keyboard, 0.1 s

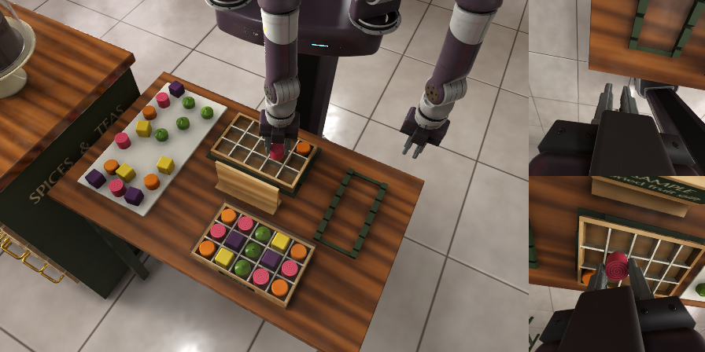R 36 844 608, -2 100 0, -100 -1 9, 37. L 382 826 587, 0 100 -1, -88 0 48, 16. Base. Camera 939, 0 85 52, 100 0 0

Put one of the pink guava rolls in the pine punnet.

R> d15 f5 x3
